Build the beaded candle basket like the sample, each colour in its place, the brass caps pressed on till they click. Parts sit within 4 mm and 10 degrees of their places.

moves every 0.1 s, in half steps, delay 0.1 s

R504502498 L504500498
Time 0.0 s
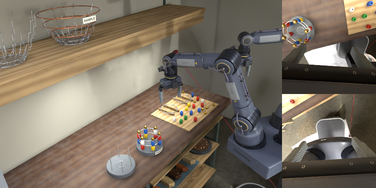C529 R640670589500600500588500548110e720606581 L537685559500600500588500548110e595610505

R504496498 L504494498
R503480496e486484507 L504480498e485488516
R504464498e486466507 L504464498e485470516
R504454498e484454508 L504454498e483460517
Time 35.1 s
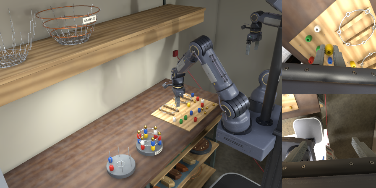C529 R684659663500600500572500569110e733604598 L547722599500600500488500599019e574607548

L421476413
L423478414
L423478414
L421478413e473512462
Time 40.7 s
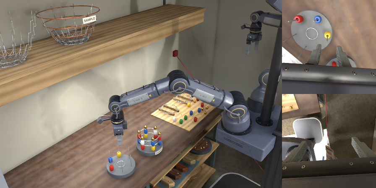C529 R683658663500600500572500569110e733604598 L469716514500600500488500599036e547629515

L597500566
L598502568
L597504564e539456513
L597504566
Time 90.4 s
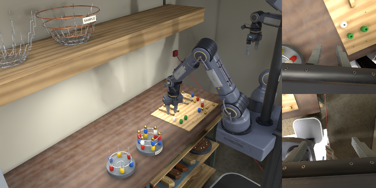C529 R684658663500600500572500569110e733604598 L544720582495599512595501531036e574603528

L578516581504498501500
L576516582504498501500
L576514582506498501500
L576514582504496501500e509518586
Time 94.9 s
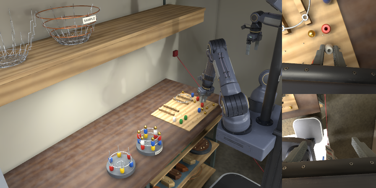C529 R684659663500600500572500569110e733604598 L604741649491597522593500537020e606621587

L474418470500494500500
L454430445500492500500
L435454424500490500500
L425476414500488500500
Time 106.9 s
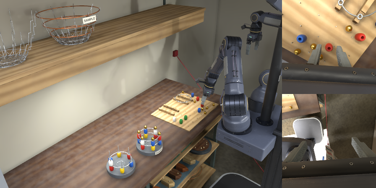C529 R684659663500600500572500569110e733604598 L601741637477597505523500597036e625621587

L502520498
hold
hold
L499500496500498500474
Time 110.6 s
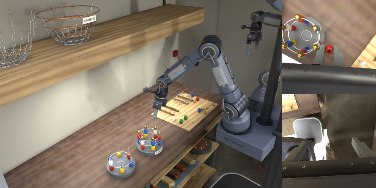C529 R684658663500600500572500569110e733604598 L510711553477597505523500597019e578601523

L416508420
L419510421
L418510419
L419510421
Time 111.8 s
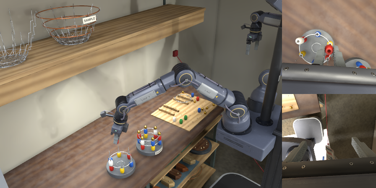C529 R683658662500600500572500569110e733604598 L458716506478597506523500597019e546631512

L463504462
L477502476
L490500490
hold
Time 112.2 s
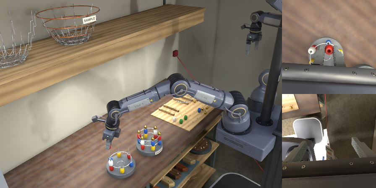C529 R683658662500600500572500569110e733604598 L452717500477597505523500597019e542639509

hold
hold
L506510501
L506522501
L506534501
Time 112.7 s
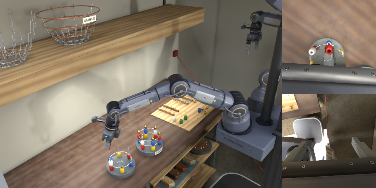C529 R683658663500600500572500569110e733604598 L452719500477597505523500597019e542639510

L504540499
L504546499
L504550499
L504542499
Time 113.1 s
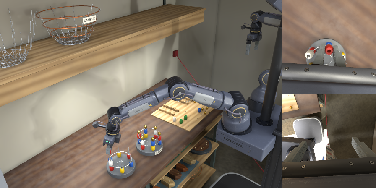C529 R683658663500600500572500569110e733604598 L452729501477597505523500597019e540643509

L504526499500500500516
L504512499
hold
hold
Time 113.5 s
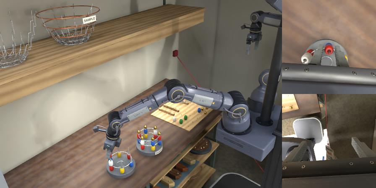C529 R683658663500600500572500569110e733604598 L452732501477597505523500597035e539645509

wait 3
L506500499
L508500501
L508498501
hold
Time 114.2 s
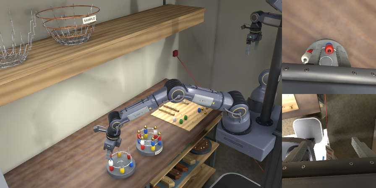C529 R683658663500600500572500569110e733604598 L453731501477597505523500597035e540644509

hold
hold
L506482499
L506458501
L514428510
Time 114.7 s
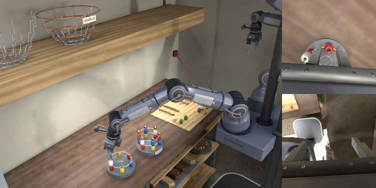C529 R683658662500600500572500569110e733604598 L453729501477597505523500597035e541642509

L528414521
L557434545500498498500
L580468563
L593492577499496496500
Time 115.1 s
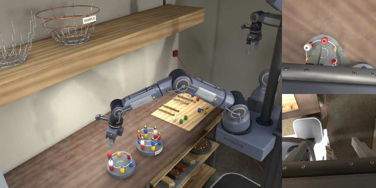C529 R683658662500600500572500569110e733604598 L461715507478597505522500598035e549626513

L593500575499496494500
L594504579
L593504575499498494500
L595504574501496494500
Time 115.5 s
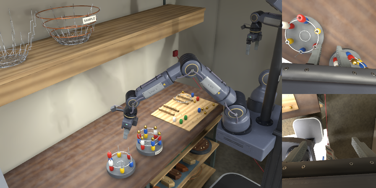C529 R683658663500600500572500569110e733604598 L479715523480598504520500598035e560613519

L595504576501496494500
L593504575499498496500
L593504577499498494500
L591504575499496494500
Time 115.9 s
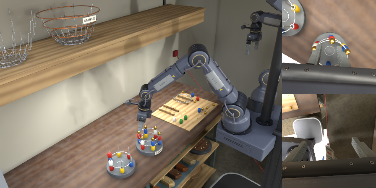C529 R684658663500600500572500569110e733604598 L498715539483598503518500598035e570606523

L591504575499496494500
L593506577
L592508573501496496500
L590512573501496494500
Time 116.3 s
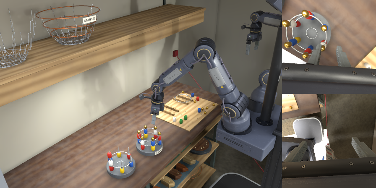C529 R684658663500600500572500569110e733604598 L517716555486599502515500599035e577601527

L590516573499496494500
L593520577499498494500
L593520575499498496500
L592520573499496496500
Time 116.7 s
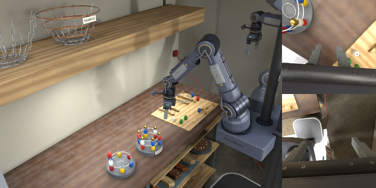C529 R684658663500600500572500569110e733604598 L535720571490599502513500599035e581600536

L593520575501496494500
L591520575501496494500
L590520573
L590520573499496496500
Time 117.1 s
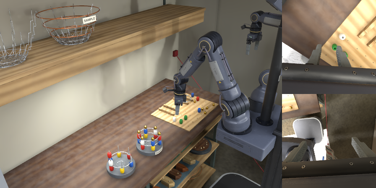C529 R684658663500600500572500569110e733604598 L554724587493600501510500599035e587601548

L588520573501496494500
L591520575501496494500
L592520573
L590520571499498496500
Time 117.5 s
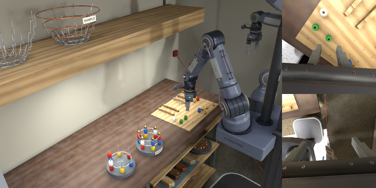C529 R684659663500600500572500569110e733604598 L573728603496600500508500600035e595604561

L588524571501498494500
L574528562501496494500
L560530548
L540528529
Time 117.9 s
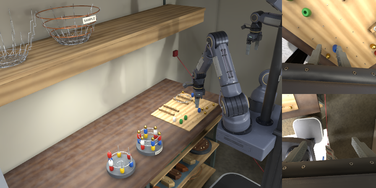C529 R684659663500600500572500569110e733604598 L589733617499600500505500600035e602609573

L521524515
L507514503
hold
hold
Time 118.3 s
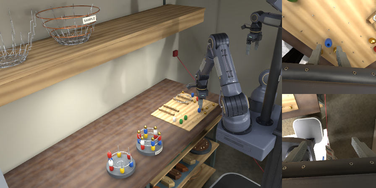C529 R684659663500600500572500569110e733604598 L593737620500600500505500600035e604611576

hold
hold
L497500496
L495502495
hold
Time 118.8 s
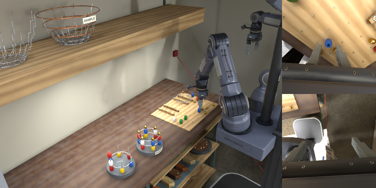C529 R684659663500600500572500569110e733604598 L593736620500600500505500600035e603611576

hold
hold
L502520498
L501540496
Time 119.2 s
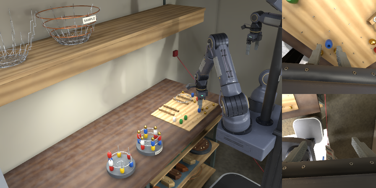C529 R684659663500600500572500569110e733604598 L593738620500600500505500600035e603612577

L499546496
L499536496
L501522496
L502508498
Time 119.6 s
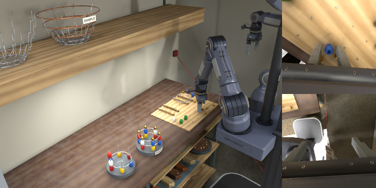C529 R684659663500600500572500569110e733604598 L593745620500600500505500600035e602616582

hold
L500500498500500500474
hold
hold
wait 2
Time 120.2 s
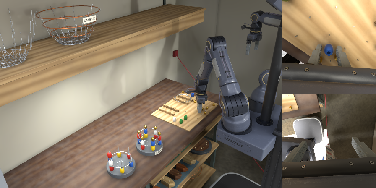C529 R684659663500600500572500569110e733604598 L593745620500600500505500600022e602617582

hold
hold
hold
L501482496
L499460494
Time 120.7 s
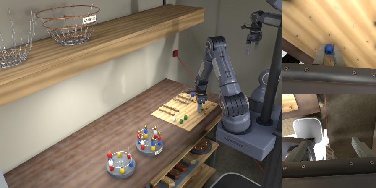C529 R684659663500600500572500569110e733604598 L593744620500600500505500600019e602616581

L488432488
L473418474
L449426454
L429450436
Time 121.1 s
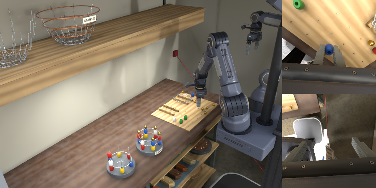C529 R684659663500600500572500569110e733604598 L587729615500600500506500600019e600606568

L415470426
L413476424
L413480422
L413480422
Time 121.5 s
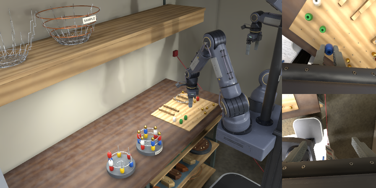C529 R684659663500600500572500569110e733604598 L569723600500600500505500600019e591602554

L415480424
L413478424
L413478422
L413478422
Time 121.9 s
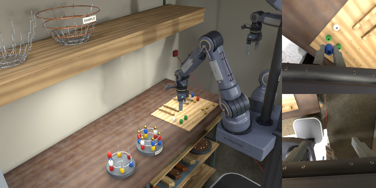C529 R684658663500600500572500569110e733604598 L551719585500600500505500600019e584600541

L415478424
L415478424
L413480426
L413480424
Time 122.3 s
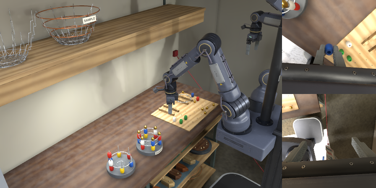C529 R684658663500600500572500569110e733604598 L533714569500600500505500600019e580600532

L415484426
L415488424
L415498424
L413506424
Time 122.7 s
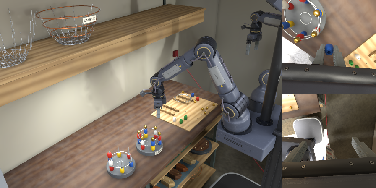C529 R684658663500600500572500569110e733604598 L515711554500600500505500600019e574603528

L413510422
L413512422
L415512424
L415512426
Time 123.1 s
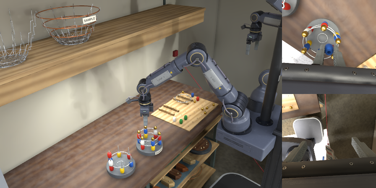C529 R684658663500600500572500569110e733604598 L496713538500600500505500600019e563611527

L415510426
L413510424
L415512426
L417512426
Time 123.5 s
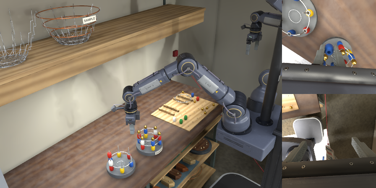C529 R684658663500600500572500569110e733604598 L476716521500600500505500600019e551623524

L427510432
L439508446
L459506463
L477504476
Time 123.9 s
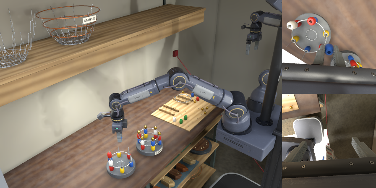C529 R683658662500600500572500569110e733604598 L465717511500600500506500600019e542637519

L492500489
hold
hold
hold
L506510501
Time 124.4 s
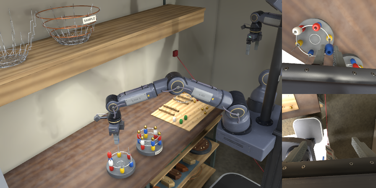C529 R683658663500600500572500569110e733604598 L463717510500600500505500600019e541639518

L508522501
L508534501
L506540499
L506548499
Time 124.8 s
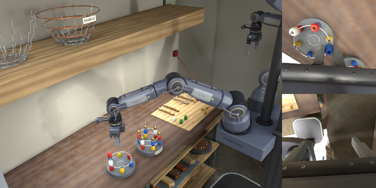C529 R683658663500600500572500569110e733604598 L463723510500600500505500600019e540641519

L504552499
L504544499
L504526499500500500517
L504512499
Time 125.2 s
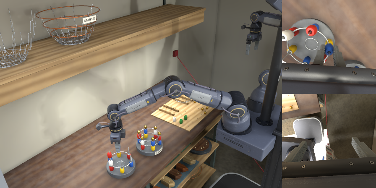C529 R683658663500600500572500569110e733604598 L463731510500600500505500600019e538645519

L504504499
hold
hold
hold
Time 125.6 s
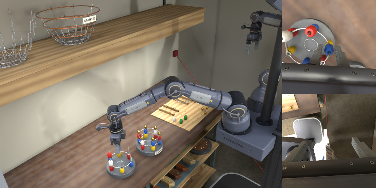C529 R683658663500600500572500569110e733604598 L463732510500600500505500600036e538645519

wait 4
L508500501
hold
L508500501
hold
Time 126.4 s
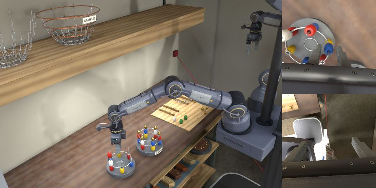C529 R683658663500600500572500569110e733604598 L464732510500600500505500600036e538644519

hold
L504482499
L504458501
L512428508
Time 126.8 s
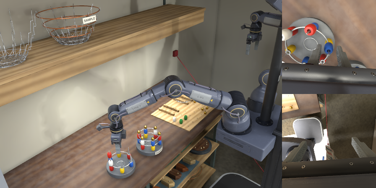C529 R683658663500600500572500569110e733604598 L464729510500600500505500600036e539642519

L526412520
L549430546
L572466570
L584494582
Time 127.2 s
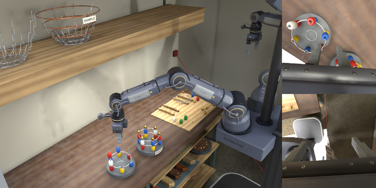C529 R684658662500600500572500569110e733604598 L470715517500600500505500600036e548627523

L586502582
L586504582
L586504584
L586504584
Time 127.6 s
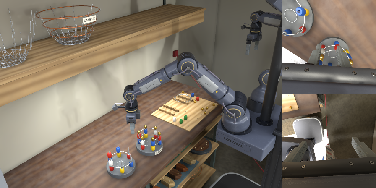C529 R683658663500600500572500569110e733604598 L488715535500600500505500600036e558615528

L584504582
L582502581e528482542
L584504584
L584510582
